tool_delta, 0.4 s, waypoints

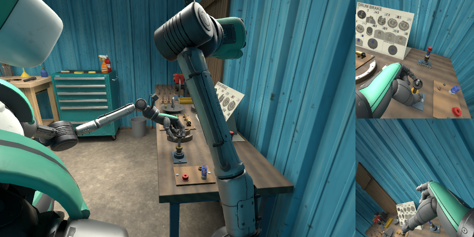R 89 -23 485, -8 17 98, 97 -21 11, 72, tips 15 -12 123, 15 106 124, 6 43 74, -10 40 66, -21 39 59. L 11 367 760, 45 71 -54, -77 -1 -64, 25, tips 15 -19 124, 15 -74 125, 7 -43 75, -10 -40 66, -21 -39 59. Camera 475, 1 35 94, 100 -2 0

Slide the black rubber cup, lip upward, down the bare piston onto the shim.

R500500500500500500499t500500500i500500500m500500500r500500500l500500500 L510500491501501499499t500500500i500500500r500500500l501500500
